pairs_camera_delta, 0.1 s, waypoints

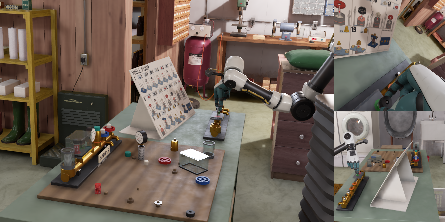R 224 -17 1853, -5 96 28, -21 -28 94, 6, tips 14 32 123, 16 61 125, 6 45 63, -10 42 56, -22 42 51. Base. Camera 1482, 4 -96 -28

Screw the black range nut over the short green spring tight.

position x=+0 y=-1 z=-1 rotation rx=-0.3 ry=+7.0 rz=+1.8 grip=-6 thumb thumb_x=+7 thumb_y=+36 thumb_z=-18 index index_x=+7 index_y=-36 index_z=-20 middle middle_x=+0 middle_y=+0 middle_z=+0 ring ring_x=+0 ring_y=+0 ring_z=+0 little little_x=+0 little_y=+0 little_z=+0 | base forward=+1 left=+0 turn_left=+0.0
